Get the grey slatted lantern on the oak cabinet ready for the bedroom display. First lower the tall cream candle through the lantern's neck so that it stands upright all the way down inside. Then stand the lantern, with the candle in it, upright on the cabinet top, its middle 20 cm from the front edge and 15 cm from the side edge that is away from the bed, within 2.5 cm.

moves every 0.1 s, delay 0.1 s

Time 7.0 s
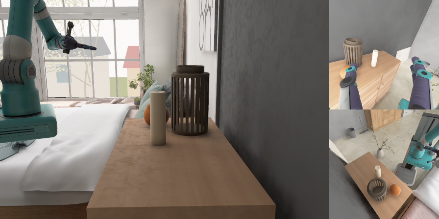C512 R416500547570507428432475431106t500437622i510562623m490562623e370453538

hold
R503500499500499501500
R509500497501498501500
R518500495503497503500
R528500492504495505500
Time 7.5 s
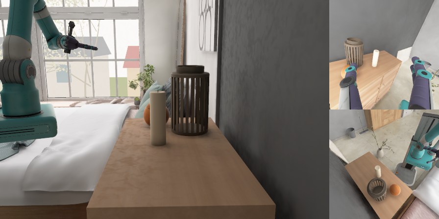C512 R420500546571510430434475429106t500437622i510562623m490562623e370452536

R538499490505493506500
R545500487506492507500
R550500486507491508500
R551499487507490509500
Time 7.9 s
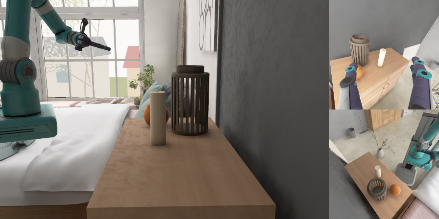C512 R439500541576523439444475421106t500437622i510562623m490562623e371450527

R551499487507489509500
R551501486507489508500
R552502486508490508500
R552502487508490508500
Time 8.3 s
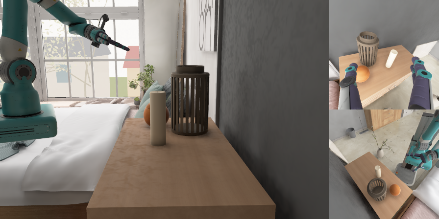C512 R461501536580539453459477412106t500437622i510562623m490562623e372450522

R552502487507489508500
R552503487507489508500
R552504487507490508500
R553504487507490508500
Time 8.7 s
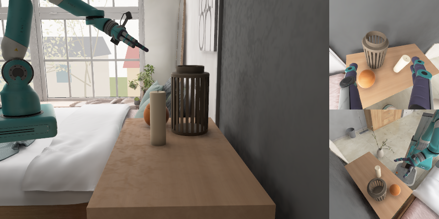C512 R483502531579553470475483405106t500437622i510562623m490562623e381451523

R553505487507490508500
R553506488507490507500
R553508489507490507500
R553510489507490508500
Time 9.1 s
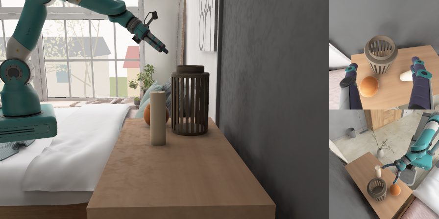C512 R505505526575565486490491401106t500437622i510562623m490562623e398457523

R548512491507491507500
R541514494506492506500
R530513497504493505500
R519510499503495503500
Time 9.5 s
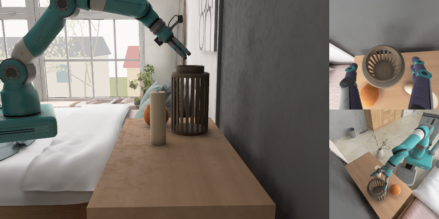C512 R522511523569573500502498400106t500437622i510562623m490562623e417469520

R510506500502497501500
hold
hold
hold
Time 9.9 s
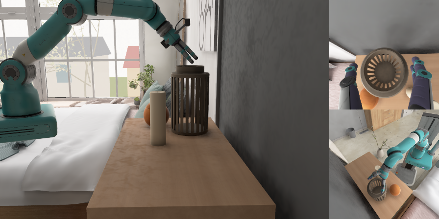C512 R524512523568573503504500400106t500437622i510562623m490562623e420472519

Ri500501500m500501500
Rt500494497i500506497m500506497
Rt500483490i500517490m500517490
Rt500475482i500525483m500525483
Rt500476480i500526480m500526480
Rt500484485
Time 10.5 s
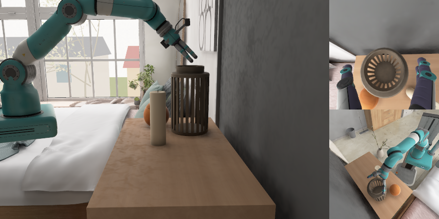C512 R524512523568573503504500400106t500418611i510581613m490581613e420472519

hold
hold
hold
R500504500t500503503i500495505m500495505
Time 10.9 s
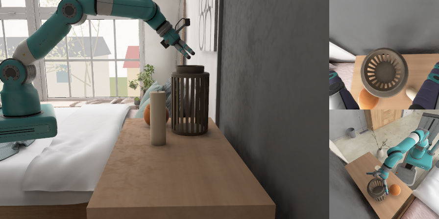C512 R524512523568573503504500400106t500407600i510593601m490593601e420472519

R500509501t500512511i500487510m500487510
R499517501t500511510i500488509m500488509
R499521501i500491506m500491506
R499519501i500490507m500490507
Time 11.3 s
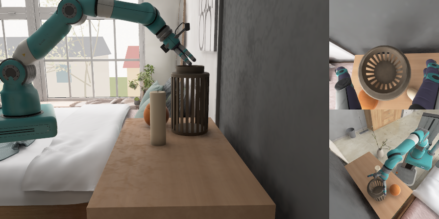C512 R524519524568573503504500400106t500420613i510581611m490581611e420472519

R499513500i500488508m500488508
R500506500t500502501
R500502500t500509506
Rt500504503i500498501m500498501
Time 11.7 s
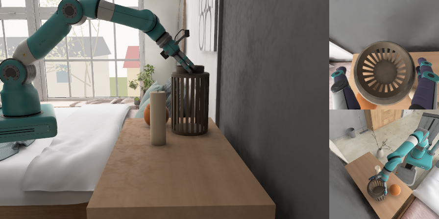C512 R524522524568573503504500400106t500421613i510570619m490570619e420472519

Rt500513507i500490504m500490504
Rt500506504i500499501m500499501
hold
Rt500501501
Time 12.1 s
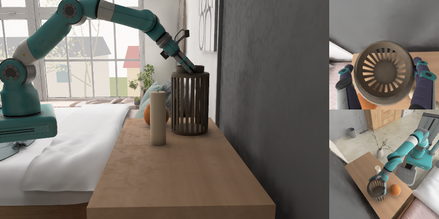C512 R524522524568573503504500400106t500430618i510568620m490568620e420472519

Rt500504502i500497502m500497502
Rt500505503i500495503m500495503
Rt500505503i500495503m500495503
Rt500504502i500495501m500494502
Rt500504502i500494501m500493502
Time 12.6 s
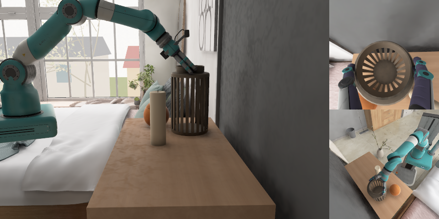C512 R524522524568573503504500400106t500435621i510564623m490566622e420472519

Rt500499499
Ri500495500m500495501
Ri500495500m500498501
hold
Rt500499500i500496500
Ri500496500
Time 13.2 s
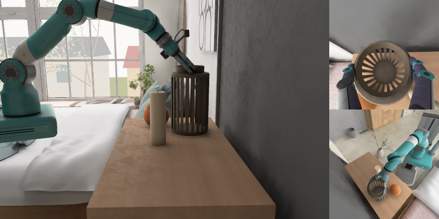C512 R524522524568573503504500400106t500433620i510553623m490563623e420472519

Ri500496500
Rt500509504i500497501m500495502
Rt500524507i500487502m500484505
Rt500537507i500475502m500473506
Rt500540504i500469500m500466505
R501499499i500468500m500464505
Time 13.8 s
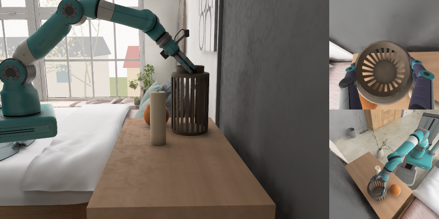C512 R524522524568573503504500400101t500442623i510552624m490563623e420472519

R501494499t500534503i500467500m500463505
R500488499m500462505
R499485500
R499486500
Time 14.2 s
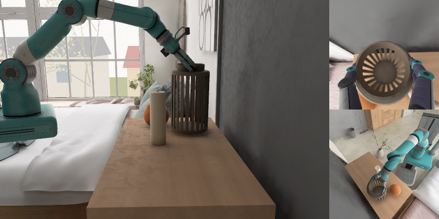C512 R524518524568573503504500400101t500442623i510552624m490563623e420472519

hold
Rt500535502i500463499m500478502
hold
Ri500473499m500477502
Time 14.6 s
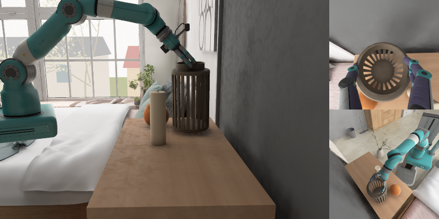C512 R524517524568573503504500400092t500444624i510546625m490554625e420472519

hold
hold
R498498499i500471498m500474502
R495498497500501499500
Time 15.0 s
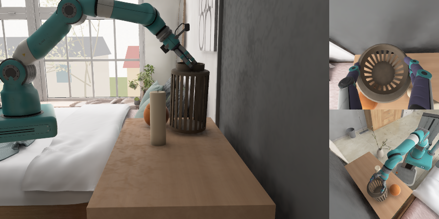C512 R524517523568573503504500400092t500445624i510547625m490555625e419471519

R489497493499503498500
R484497489498504498500
R481498486497504498500
R480498484497504497500
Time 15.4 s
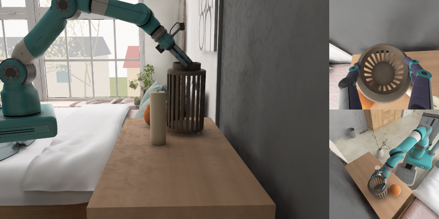C512 R518516519571571498499497400092t500444624i510547625m490555625e413466519

R480499484498503498500
R482500486499502499500
R486502490
R489504492
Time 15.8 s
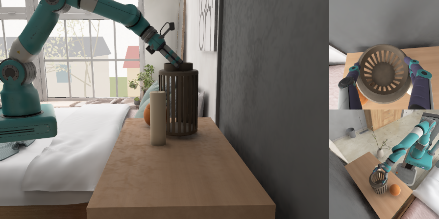C512 R511516513572569494496496400092t500444624i510547625m490555625e406461517

R493505495
R496505497
R498505499t500532501m500473502
R499504499
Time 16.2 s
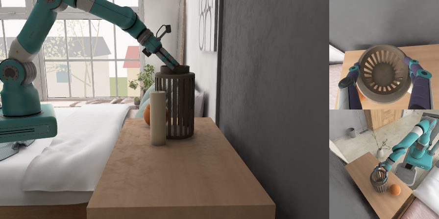C512 R509519512572569494496496400092t500444624i510547625m490555625e405460516

R499503500
hold
hold
hold
R500500500500500500500
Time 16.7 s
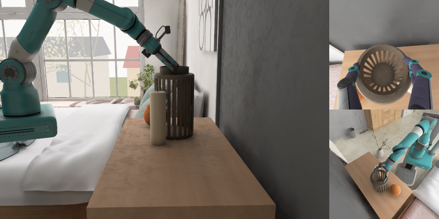C512 R509519512572569494496495400092t500444623i510546625m490554625e405460516

hold
hold
hold
R500499500
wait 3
R500500500t500526503i500477500m500479503
R501502499500500501500t500510502i500491501m500492502
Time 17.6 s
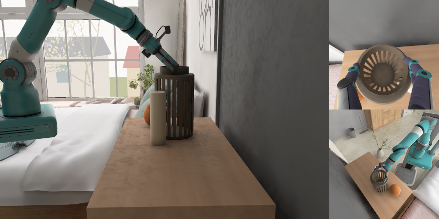C512 R509519512572569494496495400092t500444623i510546625m490554625e405460516

Rt500499500i500501500m500501500
R500502500501500502500t500498500i500502500m500502500
Rt500497500i500504500m500503500
R500500499500500502500t500497500i500506500m500503500
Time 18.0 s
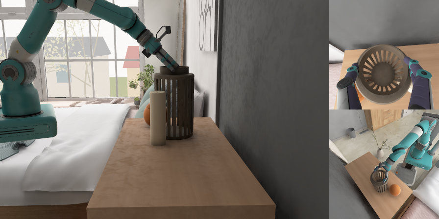C512 R509519512571570494496496400098t500440623i510547625m490557625e406460516

R500497499499499503500t500490497i500518497m500512495
R499493499499498504500t500491496i500524494m500512495
R496485499499495506500t500493496i500517495m500508496
R492478497499492509500t500498498i500507497
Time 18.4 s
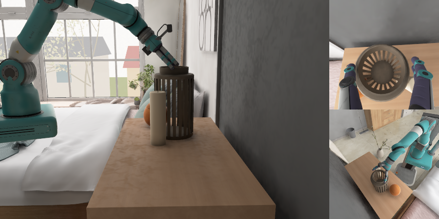C512 R508516511567574496500494400106t500431620i510568621m490567621e406460516

R486479490499490512500
R481485483499489515500
R480495477499488515500m500501500
R481505474498488515500
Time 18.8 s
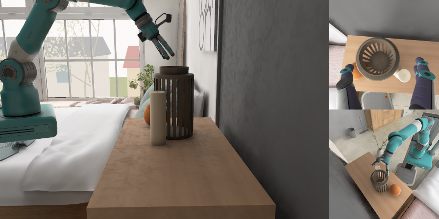C512 R500510505551586504517494402106t500430619i510568620m490568620e406461512

R483513473498488515500
R485518474498488516500
R489523476498488516500
R492527479498489515500
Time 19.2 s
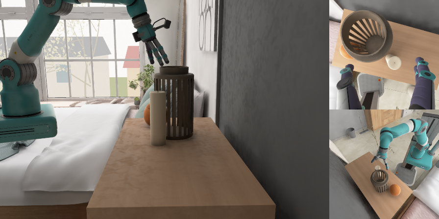C512 R494517494530595508535497406106t500430619i510568620m490569620e413467506

R497530484498492511500
R500530488498494507500
R501524493499497504500
R502517497
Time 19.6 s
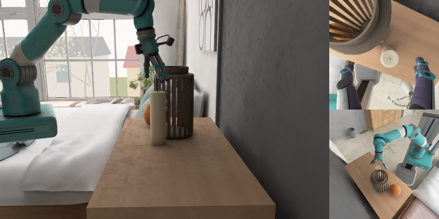C512 R493529489517598508544500410106t500430619i510568620m490569620e420474502

hold
R501503501
R500500500
R500500500
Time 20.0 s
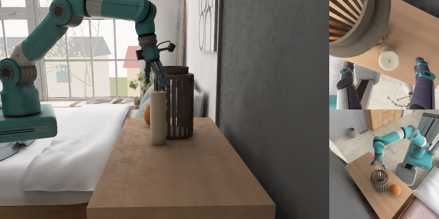C512 R493531488517598508544500410106t500430619i510568620m490569620e420475502

R500500500t500505503i500494503m500494503
R500503500t500506503
R500506500t500505503
R500511500t500507503i500493503m500493503
R500515500t500501501i500499501m500499501
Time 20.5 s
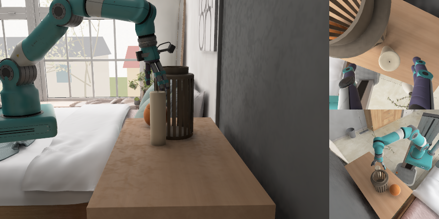C512 R493533489517598508544500410106t500435622i510563623m490564623e420475502

R501513500t500507502i500493502m500493502
R500509500t500499499i500502499m500502499
R500504500
Rt500496499m500504499
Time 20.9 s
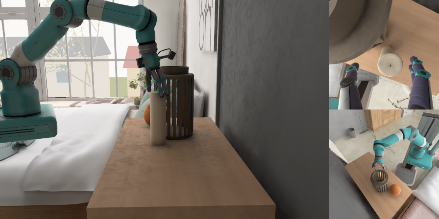C512 R493538489517598508544500410106t500439623i510560624m490560624e421475502

hold
hold
Rt500501501m500499500
Rt500515506i500493503m500492503
Rt500544509i500475508m500476508
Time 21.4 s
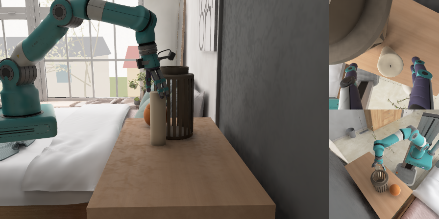C512 R493538489517598508544500410106t500439624i510562623m490561624e421475502

Rt500570501i500462509m500457508
Rt500584482i500454505m500455505
Ri500467502m500468502
hold
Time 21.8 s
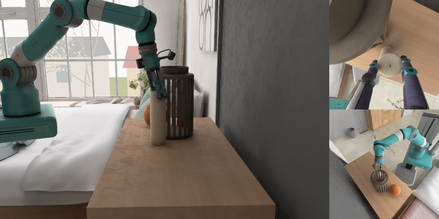C512 R493538489517598508544500410046t500486631i510546630m490547630e421475502

Rt500549477i500465501m500465501
Rt500554471i500458500m500458501
Rt500556468i500452499m500452499
R500496500t500560463i500449498m500446497e500496500
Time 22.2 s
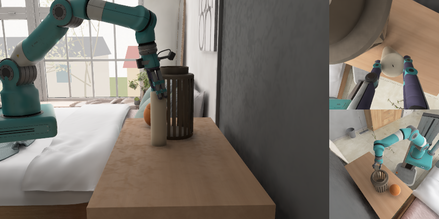C512 R493538488517598508544500410046t500487631i510547630m490548630e421475502

R500488501t500561461i500442494m500445496e500488500
R500479500t500562460i500440493m500437492e500481500
R500473500t500563461i500439492e500478500
R500474500t500565458i500437489m500433486e500478500
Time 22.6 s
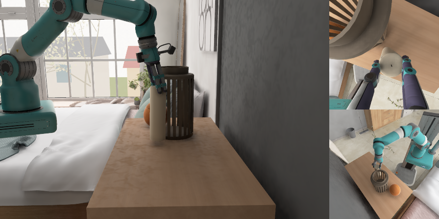C512 R493530489517598508544500410045t500482631i510542631m490542631e421468502

R500477500i500436486m500433484e500479500
R500478500t500570456i500438485m500435483e500479500
R500478500i500439485m500436482e500479500
R500481500t500574454i500440484m500437481e500479500
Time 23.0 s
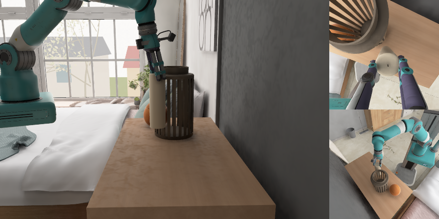C512 R493521489517598508544500410045t500476632i510535632m490536632e421459502

R500487500t500574455i500440483m500437481e501481500
Rt500576452m500437480
Ri500440482m500437479
Rm500437479
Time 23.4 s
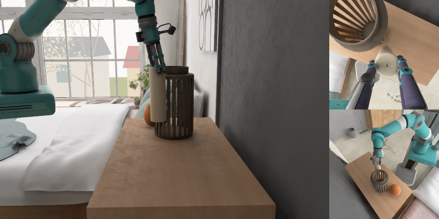C512 R493518489517598508544500410045t500475632i510534632m490535632e421455502

Rt500577451
Rt500577450m500437479
Rt500577451
R499497500t500578449
R499493500
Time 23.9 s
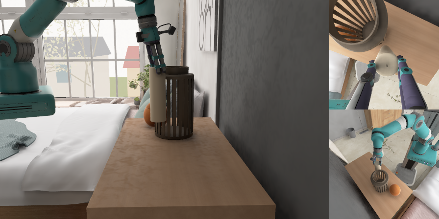C512 R493518489517598508544500410045t500475632i510534632m490534632e421454502

R499486500t500578450
R500476500
R499465499501500499500
R496456498501502497500
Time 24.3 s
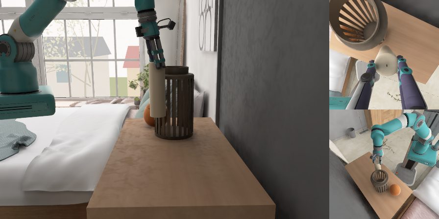C512 R493510489517598508544500410045t500475632i510534632m490534632e420454502

R493452498502505496500
R491450498502509495500t500578449
R490450499502512494500t500578450
R489452501502514493500t500578449
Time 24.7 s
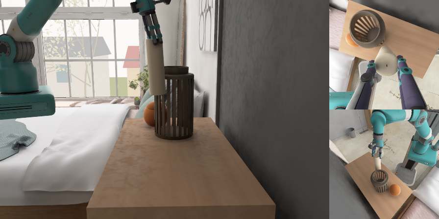C512 R491490488525597509535500406045t500475632i510534632m490534632e414448502

R491456507502516493500t500578450
R496461516502516493500t500578451
R504469528501515494500t500578449
R511482538500514494500t500578450
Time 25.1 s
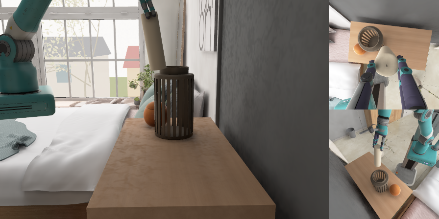C512 R488472492536593505513500401045t500474632i510533632m490534632e408442507

R515494542500512495500
R515500539501508497500
R513501530501505498500
R510501519
